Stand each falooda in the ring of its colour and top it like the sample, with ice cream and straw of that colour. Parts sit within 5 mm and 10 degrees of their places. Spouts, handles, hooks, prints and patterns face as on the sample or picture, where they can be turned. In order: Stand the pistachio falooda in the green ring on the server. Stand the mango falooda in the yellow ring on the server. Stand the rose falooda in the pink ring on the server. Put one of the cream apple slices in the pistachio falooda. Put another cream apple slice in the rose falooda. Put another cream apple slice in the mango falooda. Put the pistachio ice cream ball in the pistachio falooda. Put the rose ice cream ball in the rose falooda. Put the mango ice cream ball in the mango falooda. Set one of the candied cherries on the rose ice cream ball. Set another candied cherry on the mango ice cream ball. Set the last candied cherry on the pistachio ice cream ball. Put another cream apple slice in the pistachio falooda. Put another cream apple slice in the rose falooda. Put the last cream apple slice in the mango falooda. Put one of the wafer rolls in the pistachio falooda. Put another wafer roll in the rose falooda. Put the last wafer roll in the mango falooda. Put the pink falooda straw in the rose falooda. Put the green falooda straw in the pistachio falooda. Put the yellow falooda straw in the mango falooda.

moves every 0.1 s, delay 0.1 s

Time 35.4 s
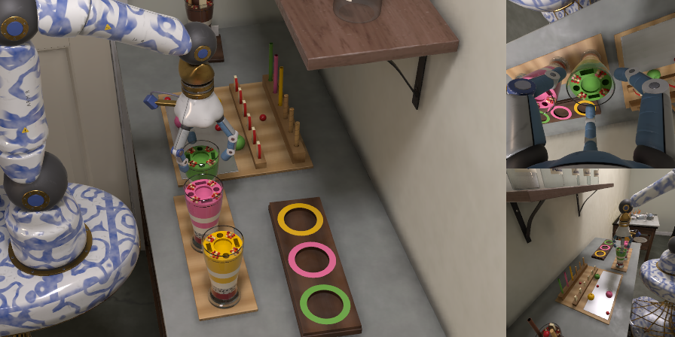C542 R474764553500600500559500580080t500451647i541524646m459524646e405669524

Rt500501500m499501500
Rt500499500
hold
Rt500503500i497498500m503498500
Rt500505500i496497500m504497500
Ri496497500m504497500
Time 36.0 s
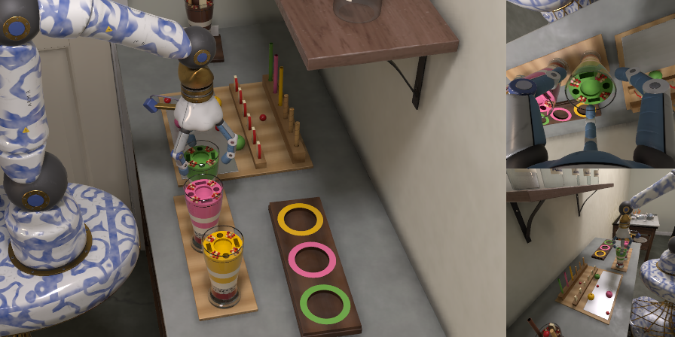C542 R474766553501600500559500580080t500452647i542524646m458524646e406669524

Rt500505500i496497500m504498500
Rt500505500i496498500m504498500
Rt500505500i496498500m504498500
Rt500501499i499500500m501500500
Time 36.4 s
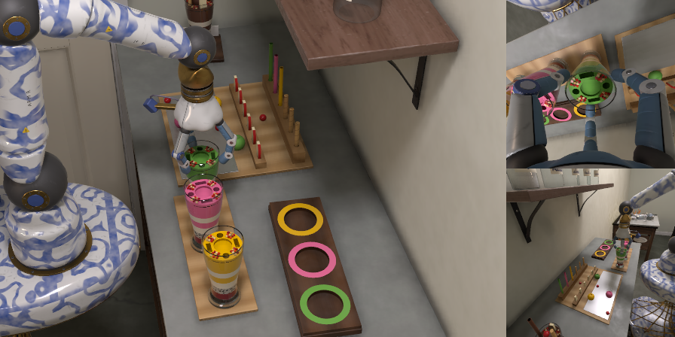C542 R474766553501600500559500580070t500457647i537521647m462522646e406669524

Rt500510497i488493497m512493497
Rt500519494i476486492m524486492
Rt500526492i469482487m531482488
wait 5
R500498500
hold
hold
R500492500
R502485499
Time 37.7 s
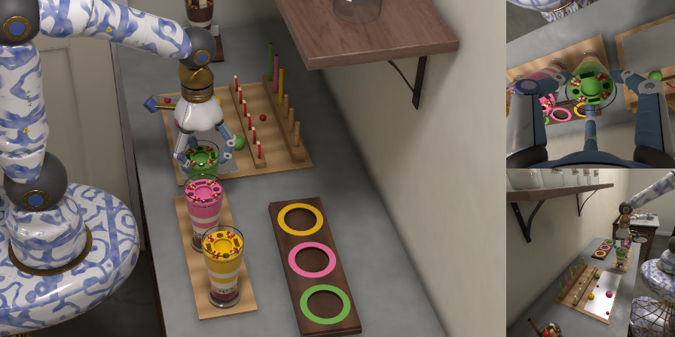C542 R474765553500600500559500580065t500460646i535520646m465520646e406669524

R508478498
R517473494
R533476486500499500500
R545484476
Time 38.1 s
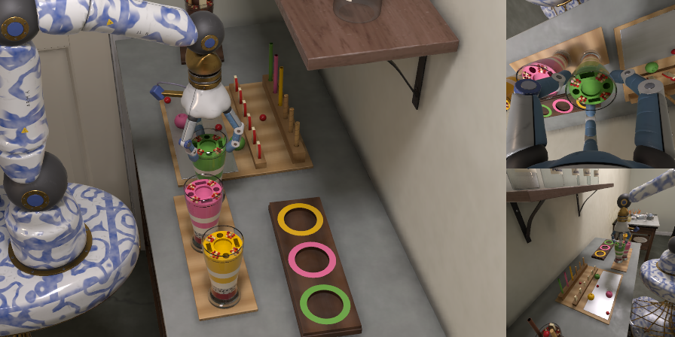C542 R480756551501600500559500581065t500460646i535520646m465520646e405669524

R547493465
R542499457500499500500
R537502452
R535504449500499499500i470481487
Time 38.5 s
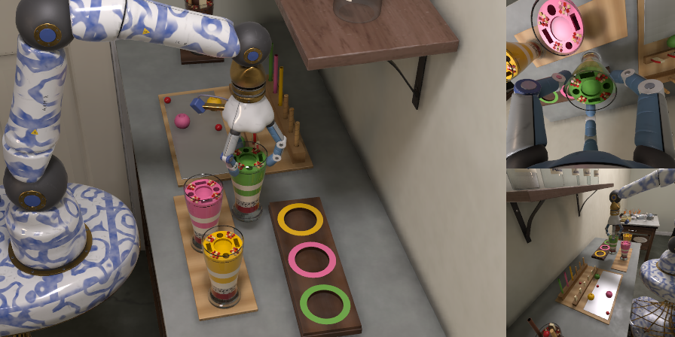C542 R497754537499600500558501581065t500460646i535521646m465521646e420671524

R534504449
R535502449500499499500
R536501449
R536501449499499499500
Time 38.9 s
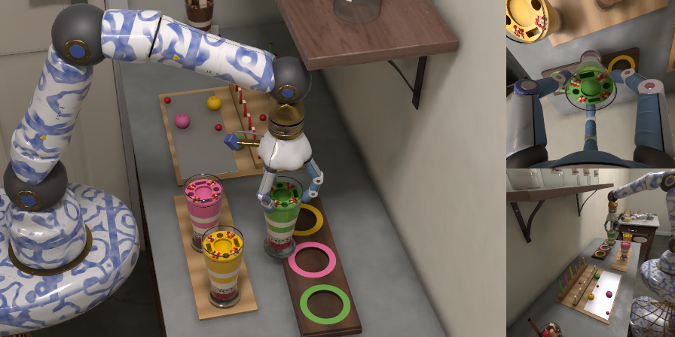C542 R514756512499600500557500582065t500460646i535520646m465521646e433675519

R534501451
R531501455
R525502464
R518503474
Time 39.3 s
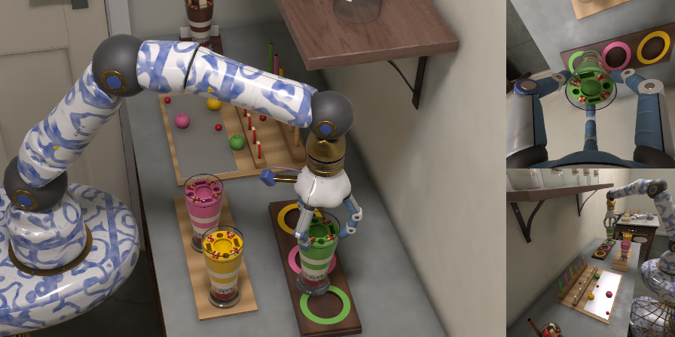C542 R529757491499600499556501583065t500460646i535520646m465520646e449684512

R509505487
R503508496
R500506500
hold
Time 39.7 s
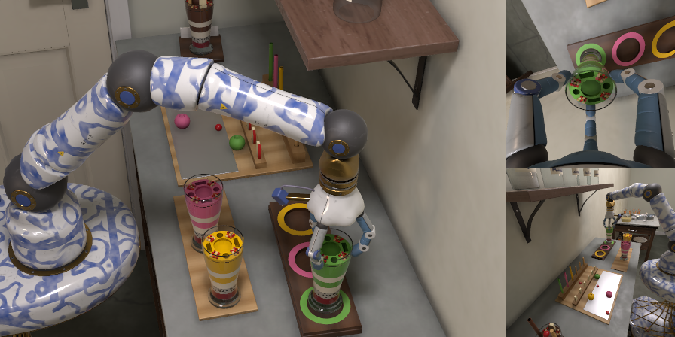C542 R532760486500600499556501583065t500460646i535520646m465520646e454689508

R499499501
hold
hold
hold
R500499500
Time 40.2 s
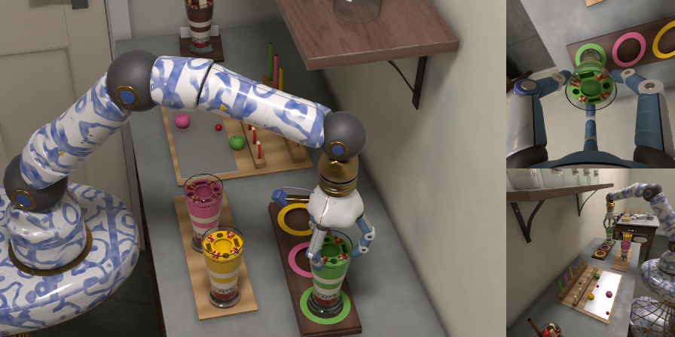C542 R532761486500600499556501583065t500460646i535520646m465520646e454689509

R500501501
R499503501
R499504500
R500504500
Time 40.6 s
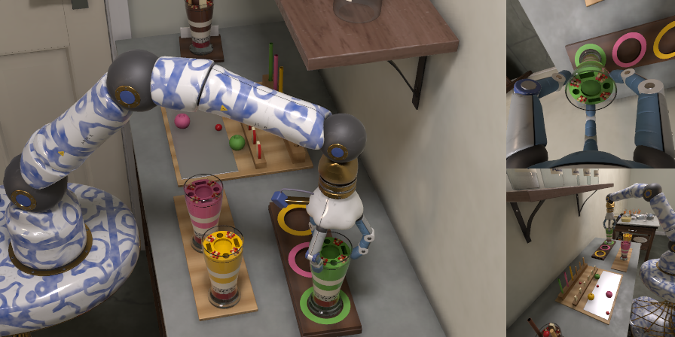C542 R532762487500600499556501583065t500460646i535520646m465520646e454689509

R500505500
hold
R499500500
hold
hold
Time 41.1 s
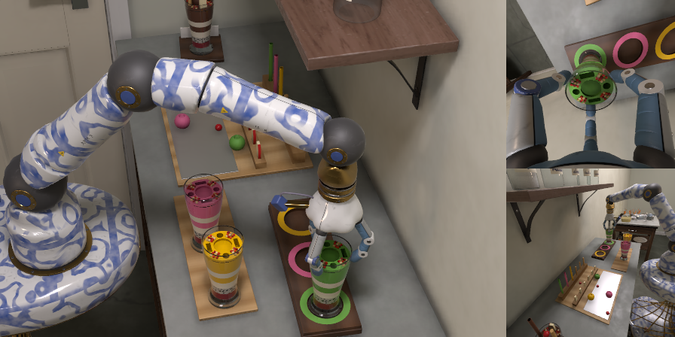C542 R532764487500600499556501583065t500460646i535520646m465521646e454689509

R500502499t500512498i484490496m516491496
Rt500500499i499500500m500500501
Rt500499500i501500500m499500500
Rt500498500i501500500m499500500
Rt500498500i501500500m499500499
Rt500497500i502501500m498501500
Rt500492500i507504500m492504500
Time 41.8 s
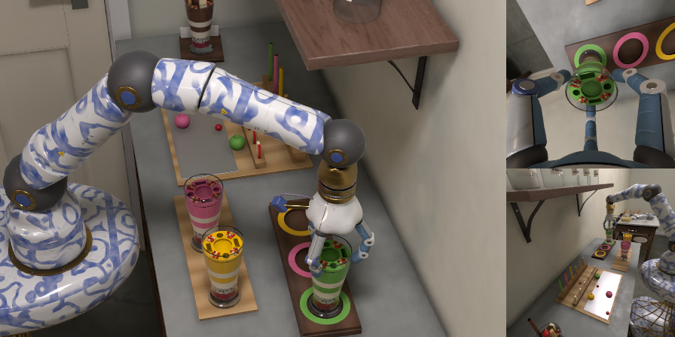C542 R532765486500600499556501583070t500458646i538522646m463522646e455689508

Rt500491500i509505500m491504500
Ri506504500m494503500
hold
hold
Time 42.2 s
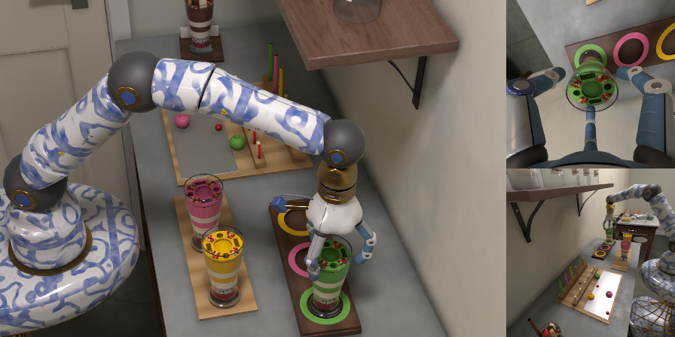C542 R532765486500600499556501583087t500449646i545526646m455526646e455689508

hold
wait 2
R500491500
R499482500
R495476501500500499500
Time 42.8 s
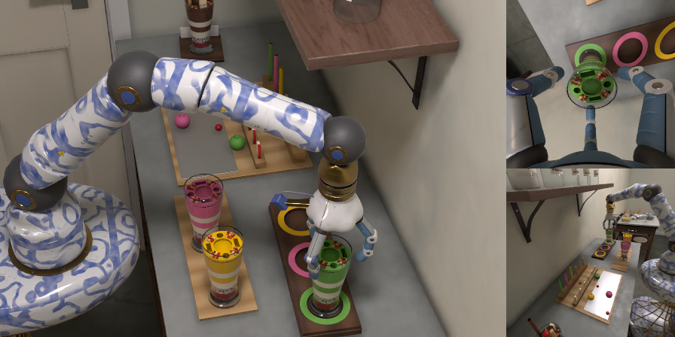C542 R532762486500600499556501583088t500448646i545527646m455526646e454689508

R488474501
R474474502500503500500
R462476503500506501500
R452483505501508501500
